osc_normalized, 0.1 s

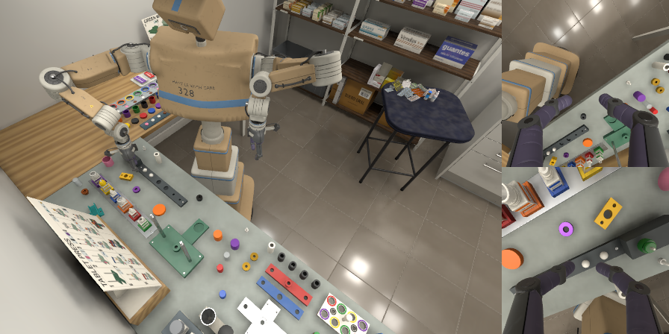R 290 -301 123, 0 0 -100, -89 -46 0, 29, tips 0 -23 145, 0 22 146. L 283 248 301, 1 0 -100, 93 36 1, 37, tips 0 27 146, 0 -27 147. Base. Camera 948 267 1081, -60 -3 -80, -10 99 4

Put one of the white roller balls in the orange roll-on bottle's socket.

[0.004, 0.004, 0.000, -0.004, 0.000, 0.000, 0.53, 0.000, 0.000, 0.000, 0.000, 0.000, 0.000, 0.005, 0.005, -0.002, -0.004, 0.000, 0.000, 0.41, 0.000, 0.000, 0.000, 0.000, 0.000, 0.000, -0.037, 0.073, -0.032]
